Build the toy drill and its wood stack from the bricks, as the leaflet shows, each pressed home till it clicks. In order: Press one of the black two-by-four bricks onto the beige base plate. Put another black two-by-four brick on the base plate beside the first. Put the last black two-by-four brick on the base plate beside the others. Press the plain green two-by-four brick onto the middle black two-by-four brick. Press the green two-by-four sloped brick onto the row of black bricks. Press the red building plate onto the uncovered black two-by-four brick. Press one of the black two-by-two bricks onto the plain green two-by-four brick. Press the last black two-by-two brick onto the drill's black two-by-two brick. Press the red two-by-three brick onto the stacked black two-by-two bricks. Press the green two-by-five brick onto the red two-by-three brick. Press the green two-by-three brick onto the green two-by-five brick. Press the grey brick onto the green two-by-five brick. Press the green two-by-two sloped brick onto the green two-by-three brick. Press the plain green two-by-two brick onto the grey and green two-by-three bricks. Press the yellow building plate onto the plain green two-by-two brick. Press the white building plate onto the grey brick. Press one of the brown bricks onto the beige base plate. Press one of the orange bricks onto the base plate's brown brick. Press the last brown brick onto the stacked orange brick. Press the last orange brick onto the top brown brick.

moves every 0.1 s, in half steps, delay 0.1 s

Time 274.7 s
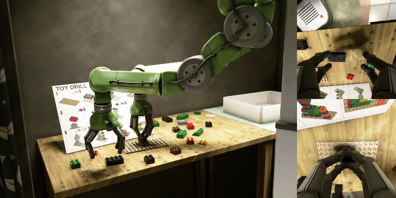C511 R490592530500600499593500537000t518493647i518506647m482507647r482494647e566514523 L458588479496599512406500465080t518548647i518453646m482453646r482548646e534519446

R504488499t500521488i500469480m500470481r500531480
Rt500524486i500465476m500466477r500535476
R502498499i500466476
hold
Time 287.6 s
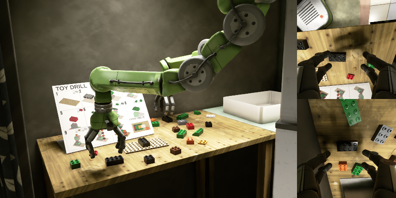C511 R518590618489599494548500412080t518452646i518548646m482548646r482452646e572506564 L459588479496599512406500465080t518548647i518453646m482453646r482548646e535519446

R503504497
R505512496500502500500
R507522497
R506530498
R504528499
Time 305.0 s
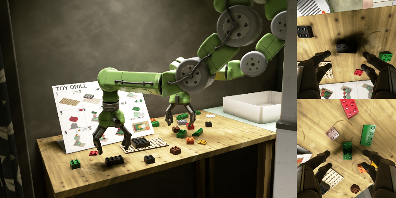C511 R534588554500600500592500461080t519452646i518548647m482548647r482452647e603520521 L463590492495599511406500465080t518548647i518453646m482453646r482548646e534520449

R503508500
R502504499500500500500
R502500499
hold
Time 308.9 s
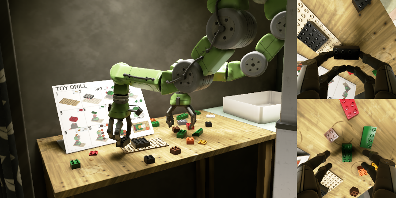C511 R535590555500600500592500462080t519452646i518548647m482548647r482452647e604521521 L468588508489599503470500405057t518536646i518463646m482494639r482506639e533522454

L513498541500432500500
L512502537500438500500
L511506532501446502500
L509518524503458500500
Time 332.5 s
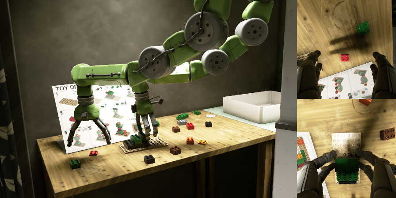C511 R496591531512599505536500407051t519467647i518533647m482537647r482463647e565517522 L440587503499600507400500492126t518574647i518427646m482426646r482574646e508511462

Rr500530493
Rm500470492
Rm500469492r500531492
hold
Rm500468492r500532492
Rm500468491r500532491
Rm500467491
Rr500533491
Rm500466491
Rm500465490r500534490 Lt500494500i500506500m500506500r500494500
R502500499 Lt500489500i500512500m500512500r500488500
R499500498r500535490 Lt500488500i500512500m500512500r500488500
R497502497m500464489 Lt500491500i500511500m500511500r500489500
R496502495r500536489 Lt500493500i500511500m500511500r500489500
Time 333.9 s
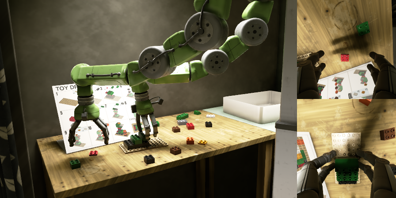C511 R496591531512599505536500407051t519467647i518533647m482537647r482463647e565517522 L440587503499600507400500492110t518564647i518437647m482437647r482563647e508511462

R497500497m500463489 Lt500495500i500512500m500511500r500489500
R499500498r500537489 Lt500495500i500511500m500511500r500489500
Rm500462488r500537488 Lt500493499i500512496m500511497r500489497
R503502500r500538488 Lt500492500i500512491m500511493r500488493
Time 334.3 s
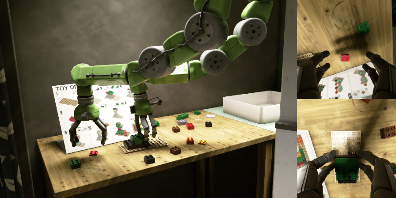C511 R495591530512599505536500407051t519467647i518533647m482537647r482463647e564517522 L440587503499600507400500492089t518556647i518451647m482450647r482550647e508511462

R503502500m500461488 Lt500491500i500513486m500512487r500488487
R503502500m500461487 Lt500491498i500511488m500512487r500488487
R503502500m500460487r500539487 Lt500491494i500510493m500511491r500489491
R503504500 Lt500491490i500510497m500511496r500489496
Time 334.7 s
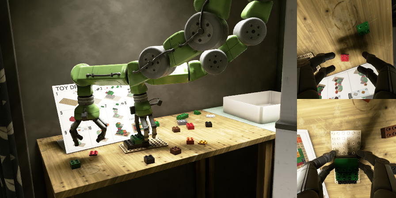C511 R495592530512599505536500407051t519467647i518533647m482537647r482463647e564517522 L440587503499600507400500492061t518545646i518468634m482466635r482534635e508511462

R503504500r500540487 Lt500489487i500509499m500510499r500491499
R504508502 Lt500489489m500506499
R504514502r500540486 Lt500491494i500506499m500506499r500494499
R506520501m500460486 Lt500494498i500504500m500504500
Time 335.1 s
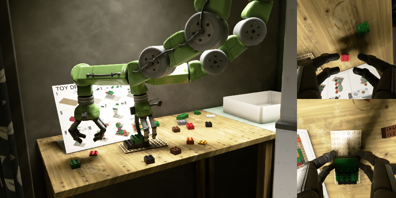C511 R495593530511599505536500407051t519467647i518533647m482537647r482464647e564517522 L440587503499600507400500492037t518531632i518478631m482477631r482523631e508511462

R506526501 Lt500495500m500503500r500497500
R506528501 Lt500494500i500501500
R506528498 Lt500497499i500502499m500502499r500498499
R507524499 Lt500494498i500508497m500507497r500493497
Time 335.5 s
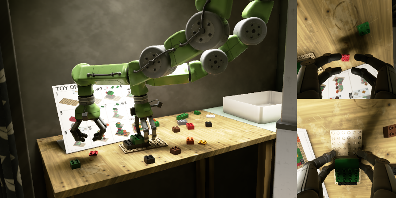C511 R494594530510599505536501407051t519467647i518533647m482537646r482464646e563517522 L440587503499600507400500492027t518524631i518481631m482481631r482519631e508511463

R514524501502500496500r500539488 Lt500499500i500501500m500501500r500499500
R515524503m500460488 Lt500497499i500504498m500504498r500496498
Lt500499501i500496501m500496501r500504501
R514516501m500460489r500539489 Lt500499501i500496501m500497501r500503501
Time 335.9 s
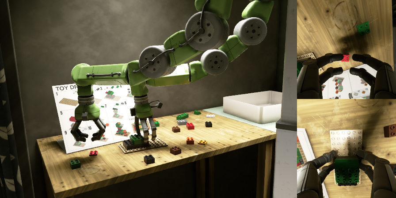C511 R494594530509599504536501407051t519467647i518533647m482537645r482464645e564517522 L440587503499600507400500492018t518519630i518485629m482485629r482515629e507511463

R508504501
R506500501r500539489
R506500501m500461489
hold
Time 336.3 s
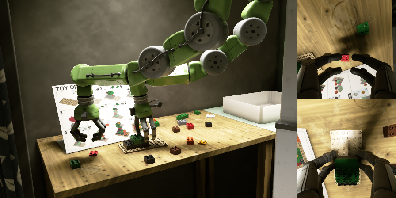C511 R494594530510599505536501407051t519467647i518533647m482537646r482464646e564517522 L440587503499600507400500492020t518518630i518482630m482482630r482518630e508511463

hold
Rr500538488
R506500501t500493500i500506500m500466491r500533491
R503498500500500500500t500488500i500512500m500472494r500527493
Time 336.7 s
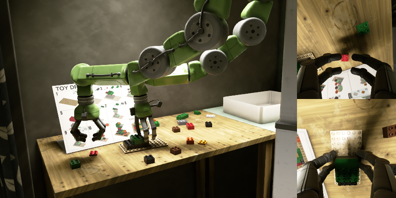C511 R495593530511599505536501407051t519467647i518533647m482537646r482464647e564517522 L440587503499600507400500492021t518518631i518481630m482482630r482518630e508511462

R500496500t500484500i500516500m500479497r500520497
Rt500486500i500515500m500483499r500515498
Rm500486499r500512499
Rm500489500r500509499
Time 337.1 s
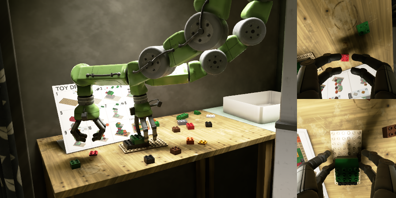C511 R494593530511599505536500407077t519453647i518546647m482538647r482463647e563517522 L440587503499600507400500492021t518518631i518481630m482482630r482518630e508511462

Rm500492500r500506500
Rm500495500r500504500
Rm500498500r500501500
Rm500501500r500498500
Rm500504500r500496500
Rm500506499r500494499
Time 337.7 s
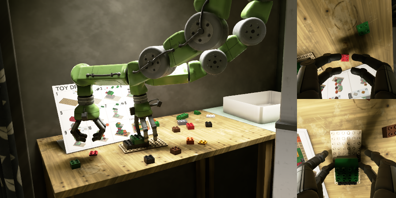C511 R494593530511599505536501407090t519447647i518553647m482539648r482461648e563517522 L440587503499600507400500492021t518518631i518481630m482482630r482518630e508511462

Rm500509499r500490499
Rm500511499r500490499
Rr500492500
Rm500506500r500495500
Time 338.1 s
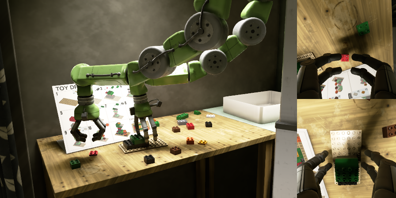C511 R494593530511599505536501407090t519447647i518553647m482549647r482451647e563517522 L440587503499600507400500492021t518518631i518481630m482482630r482518630e508511462

hold
hold
hold
R504488502 L503502507
R507476505 L504508517
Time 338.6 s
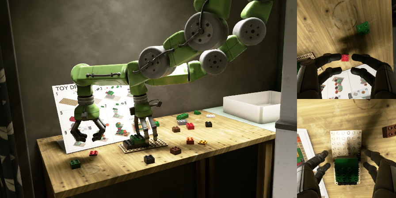C511 R494593530511599505536501407090t519447647i518553647m482553647r482447647e563517522 L440587503499600507400500492021t518518631i518481630m482482630r482518630e508511462

R518462513500494503500 L504516533
R536458525500488503500 L504520543
R559474545498478504500 L505520545498500501500
R577494561495470504500 L504518540
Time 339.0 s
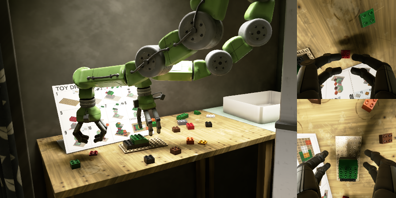C511 R499585534509599505542501409090t519447647i518553647m482553647r482447647e569518522 L440591510500600507400500492021t518518631i518481630m482482630r482518630e505510466

R585506567495466504500 L504512527
R584508566497464505500 L503506516
R581508563497462505500 L502502506
R575504561498462504500e561498499 Le497500503
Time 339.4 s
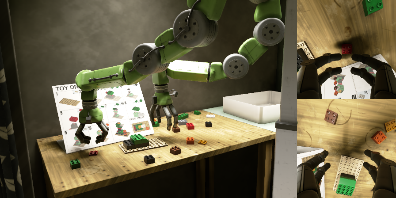C511 R516586548503600503564500423090t519447647i518553647m482553647r482447647e587522524 L440594516499600506400500492021t518518631i518481630m482482630r482518630e503509471

R573502559497464503500
R573500559495464504500
R575500558495462504500
R575498558495462504500
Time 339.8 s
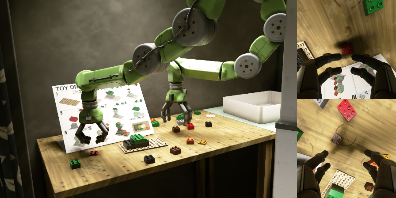C511 R532587561499600500582501443090t519447647i518553647m482553647r482447647e599522524 L440594516499600507400500492021t518518631i518481630m482482630r482518630e503509471

R579500560494464502500
R583500559494464502500
R589500556494464502500
R593500551493464501500
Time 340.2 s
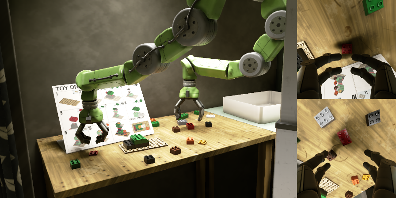C511 R549587573497600494594501467090t519447647i518553647m482553647r482447647e605521522 L440594516499600507400500492021t518518631i518481630m482482630r482518630e503509471

R592500544494468499500
R584500535496474498500
R570506526496480498500
R553510518499486498500
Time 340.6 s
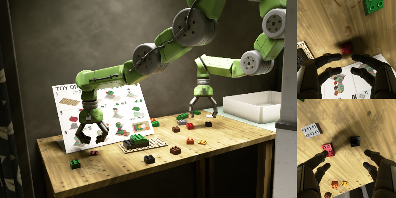C511 R566587581497599489599501487090t519447647i518553647m482553647r482447647e607520522 L440594516499600507400500492021t518518631i518481630m482482630r482518630e503509471

R533512509500492497500
R515512503
R506508501
R502502499500500500500
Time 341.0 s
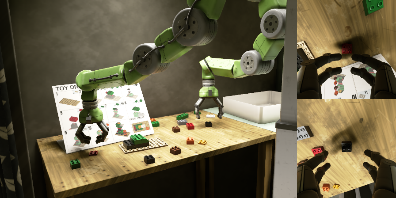C511 R573590584499599488600500493090t519447647i518553647m482553647r482447647e607520522 L440594516499600507400500492021t518518631i518481630m482482630r482518630e503509471

R502500499
hold
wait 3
R499498498 L500500497
hold
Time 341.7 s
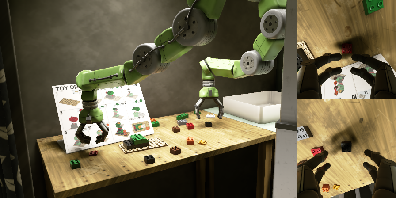C511 R574590584499599488600500493090t519447647i518553647m482553647r482447647e607520522 L440594516499600507400500492021t518518631i518481630m482482630r482518630e503509471

hold
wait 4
L502506499
L502514499
L502522499
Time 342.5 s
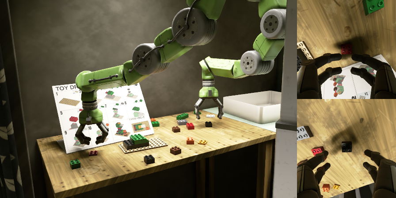C511 R573590584499599488600500493090t519447647i518553647m482553647r482447647e607520522 L440595516499600507400500492021t518518631i518481630m482482630r482518630e502509471

L500526500
L503524500502498499500
L504518499
L502510499
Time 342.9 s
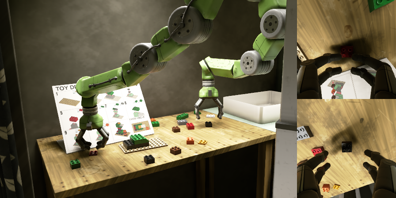C511 R573590584499599488600500493090t519447647i518553647m482553647r482447647e607520522 L440600516500600507400500491021t518518631i518481630m482482630r482518630e500509472

L502506499
L502506499
L502506499
L500504497
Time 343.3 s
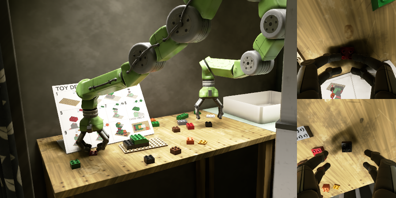C511 R573590584499599488600500493090t519447647i518553647m482553647r482447647e607520522 L440602516500600507400500491021t518518631i518481630m482482630r482518630e499508473

L502504499
hold
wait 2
L503502497t500494500i500505500m500504500r500495500
L502504496
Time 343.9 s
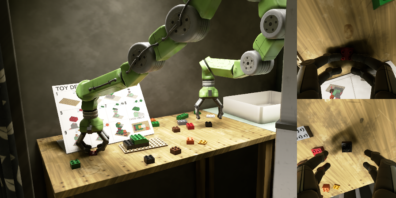C511 R573590584499599488600500493090t519447647i518553647m482553647r482447647e607520522 L440603516500600507400500491021t518518630i518481630m482482630r482518630e499508473

Lt500500501i500500501m500505500
L503504497t500501499m500505500r500495500
Lm500504500r500495500
Lm500505500
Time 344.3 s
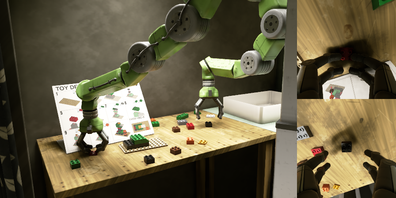C511 R573590584499599488600500493090t519447647i518553647m482553647r482447647e607520522 L440603516500600507400500491019t518517631i518482631m482487630r482513630e498508473

Lm500505500r500495500
Lm500505500r500495500
Lm500505500r500495500
Lt500498500i500502500m500501499r500499499
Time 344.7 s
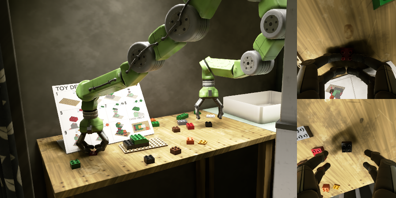C511 R573590584499599488600500493090t519447647i518553647m482553647r482447647e607520522 L440604516500600507400500491019t518517630i518482630m482492630r482507630e498508473

Lt500496499i500505498m500504497r500497497
Lt500494498i500508497m500506495r500494495
hold
Lt500493497i500510496m500507496r500493496
L503500497
L503492497
L503478497501498502500
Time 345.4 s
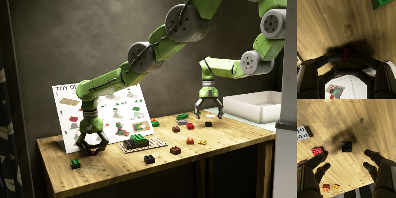C511 R573590584499599488600500493090t519447647i518553647m482553647r482447647e607520522 L440603516500600507400500491019t518516630i518482630m482494629r482506629e499508473

L507456499501490502500t500496498i500507497m500505498r500495498
L513442500500480500500t500497499i500505498m500502499r500497499
L521452501500466500500m500503499
L530468502500452500500t500496498i500506497m500504498r500496498
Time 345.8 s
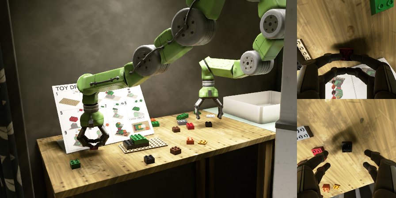C511 R573590584499599488600500493090t519447647i518553647m482553647r482447647e607520522 L441596516498600507401500483017t518516630i518483630m482494629r482506630e504510470

R502500499 L537484504499440498500i500507497m500505497r500495497
L538490505499434498500t500495498i500508497m500506497r500494497
L539492504502432499500t500494497i500509496m500507496r500493496
L539492504502432499500
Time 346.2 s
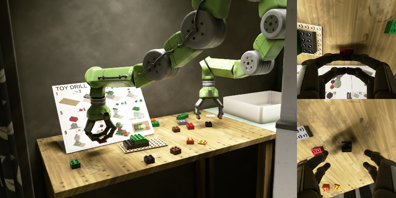C511 R573590584499599488600500493090t519447647i518553647m482553647r482447647e607520522 L448591517496600505417500445017t518516631i518483630m482494629r482506629e511514468

L539492504500432500500
L541494503500432500500
L539492504500432500500
L538492505500430500500
